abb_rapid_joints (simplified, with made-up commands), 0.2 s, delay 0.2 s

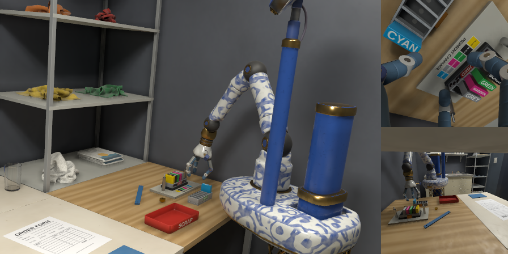R joints 19 37 19 116 -9 22 -28, 507 4 104, 14 12 -98, 84 51 18, 66, tips 0 -41 147, 36 21 147, -35 20 147. Torso joints 524. Base. Camera -920 1199 687, 77 -61 -19, -60 -79 10
MoveAbsJ [19.1,37.0,18.7,115.6,-9.4,21.8,-27.7], v10, fine, tool0;
g_MoveTo 65.6;
Set_thumb [0.0,-40.7,146.7];
Set_index [35.5,20.7,147.0];
Set_middle [-35.1,20.4,146.5];
Set_torso [524.2];
Set_base [0.0,0.0,0.0];

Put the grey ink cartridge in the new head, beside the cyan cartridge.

MoveAbsJ [-22.8,41.2,-17.0,106.3,-11.7,21.9,13.6], v1000, fine, tool0;
g_MoveTo 65.9;
Set_thumb [0.0,-40.8,146.7];
Set_index [35.7,20.8,147.0];
Set_middle [-35.3,20.4,146.5];
